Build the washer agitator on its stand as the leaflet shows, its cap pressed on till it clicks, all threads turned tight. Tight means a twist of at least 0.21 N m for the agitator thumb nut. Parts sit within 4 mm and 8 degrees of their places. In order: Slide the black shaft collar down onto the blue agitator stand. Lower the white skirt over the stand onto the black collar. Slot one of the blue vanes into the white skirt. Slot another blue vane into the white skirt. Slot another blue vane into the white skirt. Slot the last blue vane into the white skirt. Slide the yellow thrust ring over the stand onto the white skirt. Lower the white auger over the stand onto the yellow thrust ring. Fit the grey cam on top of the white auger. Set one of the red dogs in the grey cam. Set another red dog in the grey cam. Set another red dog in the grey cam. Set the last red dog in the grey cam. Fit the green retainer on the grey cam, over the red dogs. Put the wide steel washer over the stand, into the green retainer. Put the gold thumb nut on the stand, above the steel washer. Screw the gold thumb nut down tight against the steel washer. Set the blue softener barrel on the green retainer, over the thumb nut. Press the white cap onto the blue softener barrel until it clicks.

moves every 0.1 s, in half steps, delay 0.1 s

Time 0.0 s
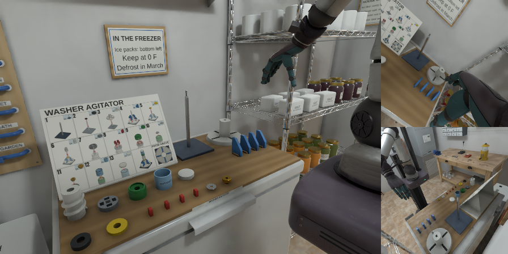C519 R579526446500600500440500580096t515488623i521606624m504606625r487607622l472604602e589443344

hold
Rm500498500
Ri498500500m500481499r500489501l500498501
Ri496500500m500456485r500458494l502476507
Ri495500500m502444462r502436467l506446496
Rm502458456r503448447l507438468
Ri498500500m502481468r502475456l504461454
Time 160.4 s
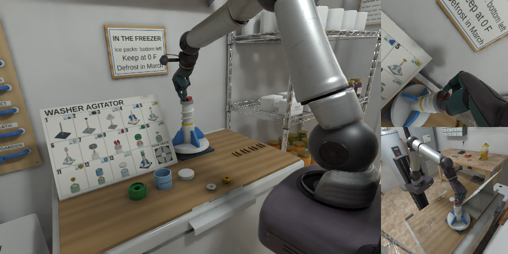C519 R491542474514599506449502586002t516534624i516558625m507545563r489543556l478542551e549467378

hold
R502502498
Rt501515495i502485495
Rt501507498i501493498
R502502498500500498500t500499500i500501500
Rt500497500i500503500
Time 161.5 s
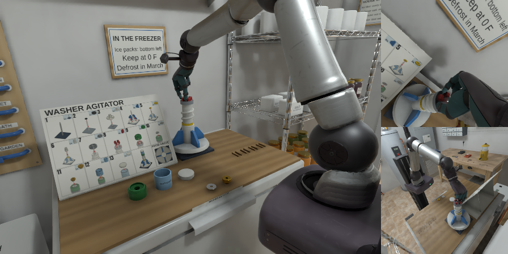C519 R491540474514599505448503586022t516521625i515573626m507545565r490541558l478541552e550467379

R488432464500488504500i499503500m499500505r500500503
R475456437497478506500m500499505r500500502l501499504
R466492412495464508500i500497500r500500502l500500502
R459526397493456509500m500500502r500500502
R457554395493450509500r500500502l500500501
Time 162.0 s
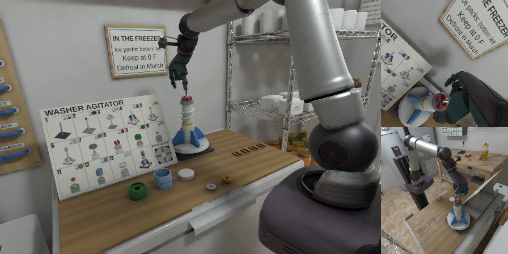C519 R488529467511599505441503580045t516505624i515588625m506543573r490540564l479539559e554464374

R457572395493450509500r500500502
R457582397491450509500
R457588397491450509500
R457590399489450509500
R459590399489450507500
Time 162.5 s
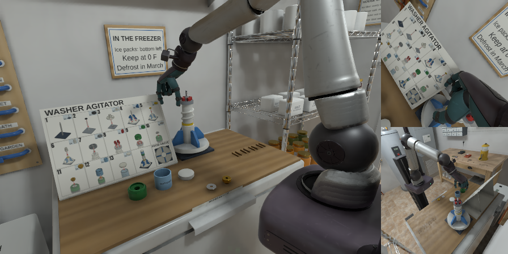C519 R479542446504600502417502556045t516505624i515588625m506544574r490540566l478539560e560462372

R459590399489450507500
R459590399489450507500
R457590399487450505500
R457590401487450505500
R457590401487450505500
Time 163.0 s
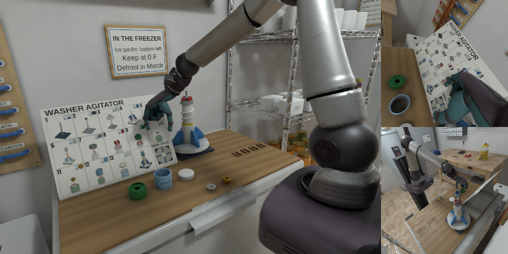C519 R470561426501600496403502525045t516505624i515588625m506544574r490540566l478539560e559465380

R457588399487450505500
R457586401488452503500
R458584403488452501500
R461576413490456501500
R468566424490462501500
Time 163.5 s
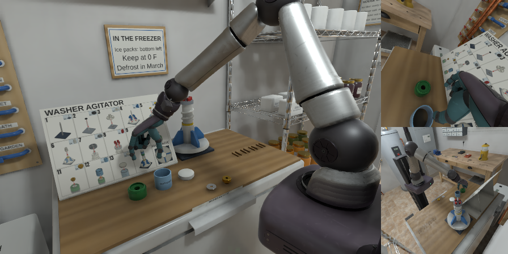C519 R460580405503599487401501488045t516505624i515588625m506544574r490540566l478539560e551476397

R474552441492472501500
R483538456494478499500
R489524471
hold
R499504494
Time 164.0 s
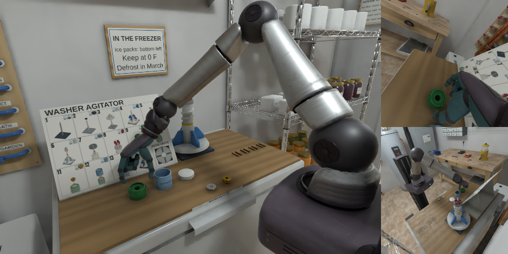C519 R456589395506599484404501471045t516505624i515588625m506544574r490540566l478539560e546482402

hold
hold
hold
hold
R500518500
R500536500500500502500
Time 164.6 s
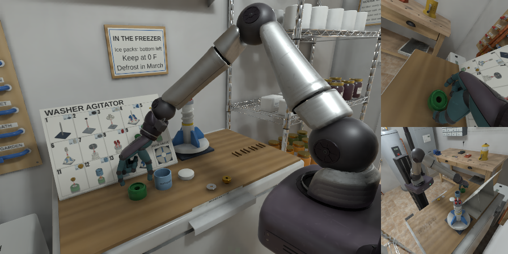C519 R456590394506598484404501471045t516505624i515588625m506544574r490540566l478539560e545482402

R500550498
R500550500
R502536498e485522512
hold
hold
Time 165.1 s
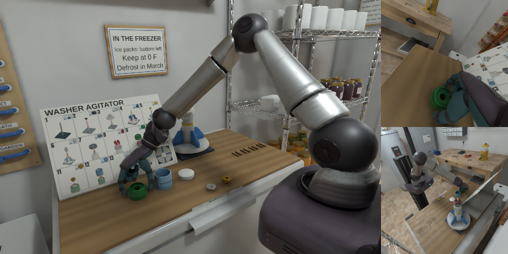C519 R455598394505598483404500471045t516505624i515588625m506544574r490540566l478539560e542488406

hold
hold
Rt500505500i500494500
hold
Ri500494500
Rt500504500i500495500
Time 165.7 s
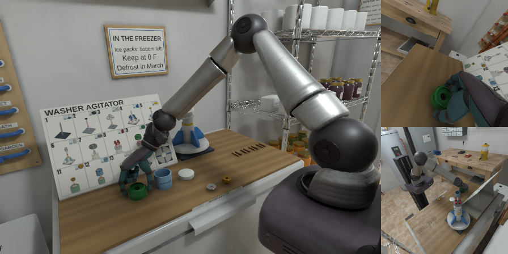C519 R455599394505598483404500470039t516509624i515582625m506544574r490540566l478539560e542488406

Rt500504500i500495500
Rt500499500i499500500
Rt500503500i500496500m500500499
Rt500508500i501492500m500500497r500501498l501500498
R502494500t500512499i501488499r500500497
R506472505m500500497l501501497
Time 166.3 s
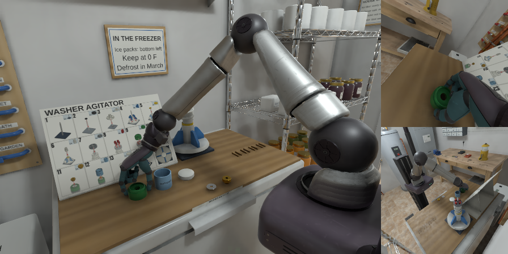C519 R455599394505598483404500470036t515511624i515579625m506544573r490540566l479539559e542488406

R509446513500502500500t500513499i501488499m500500497r500500497
R520416534500520500500m500500497r500500497l501500497
R530398556500538500500i501487498m500500497l500500498
R540388575500552500500m500500497r500500497l500500498
R547388586500556500500m500500497l500500498
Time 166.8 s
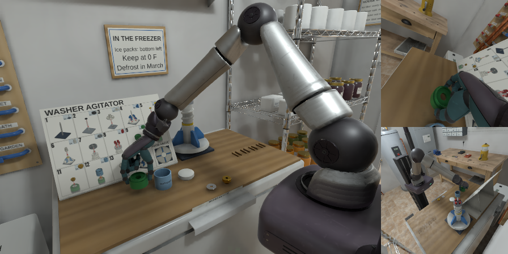C519 R458586400503599483402500482035t515512625i515579626m506544568r490540561l479540555e550478399

R550390592500552500500
R552394596500550500500i501488499m500500497r500501497l500501498
R553396600500556500500
R555398601500564500500
R555400603500570500500t501513499m500501498r500501499l500501499
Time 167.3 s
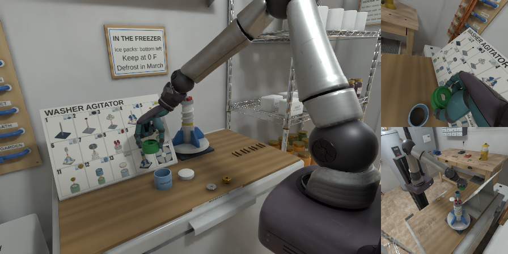C519 R466567416497598483401500514035t515512625i515579626m506544564r490541557l478541552e559468388

R557400603500570500500
R557402605500568500500
R557404607500566500500r499501499
R557404607500564500500
R557404607500562500500
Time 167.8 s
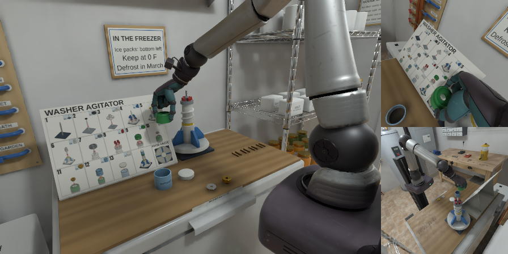C519 R476548437490598485418500557035t515512625i515579626m506545562r490542556l478542551e563462374

R557406605500564498500
R557410605500566498500
R558426609502564498500
R558444609502558500500
R555468603502550500500
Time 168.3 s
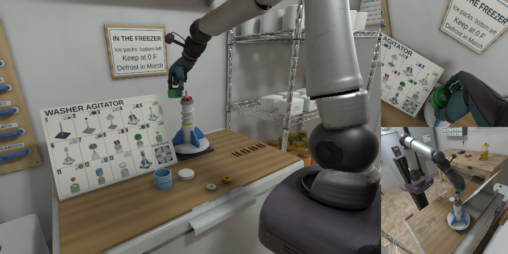C519 R486531458485598491449501586035t515512625i515579626m506545562r489542556l478542551e562462371

R548486592500542500500
R538498571500534500500
R528504551500524500500
R519504530502516500500
hold
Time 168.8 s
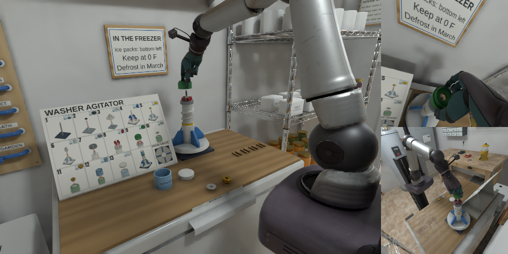C519 R495527475483598495475501597035t515512625i515579626m506545562r489542556l478542551e557464376

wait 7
R502498498
hold
hold
R502508496
R502518496502500502500
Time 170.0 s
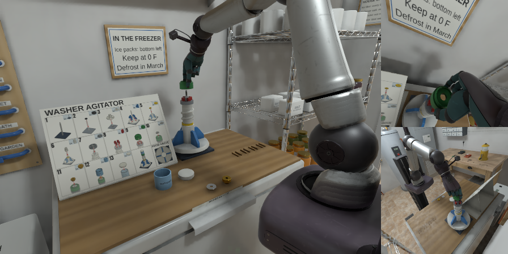C519 R496528477483599497479500598035t515512625i515579626m506545562r489542556l478542551e556464376

R502526496
R502530496
R502532496
R502534498
R502534498
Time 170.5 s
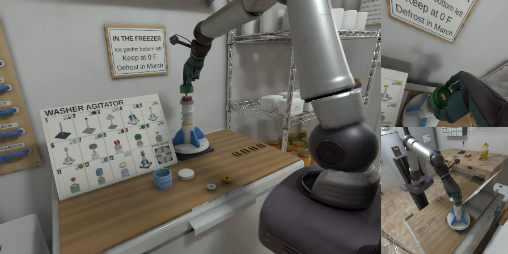C519 R496532477482598497479499598035t515512625i515579626m506545562r489542556l478542551e556464376

R502532498
R502532498
R502530498
R502522498
R502512498
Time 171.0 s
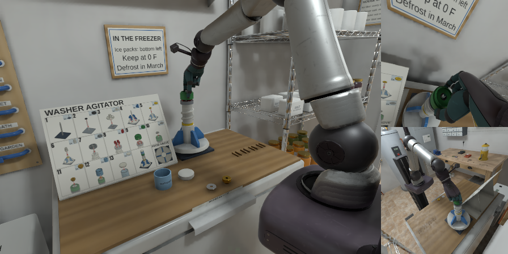C519 R496539477482598497479499598035t515512625i515579626m506545562r489542556l478542551e555465377

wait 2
Rt500512499r500501500
hold
Ri502488498
Rt499509500i501493500m500500501
Rt499498501i500506501m500499504r500500501
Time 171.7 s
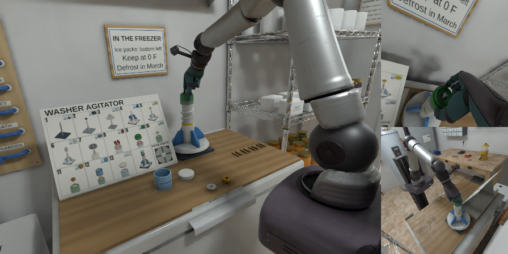C519 R496540477482598497479499598035t515512625i515579626m506545562r490543556l478542551e555465378

Rt500490501i500516501m500498507r500498504l500500501
Rt500478499i500525498m500499509r501496505l501498505
Rt501480498m500499508r500499505l501498507
Rt500486497m500500505r500500503l500499504
Ri500503499r500499503l500500502
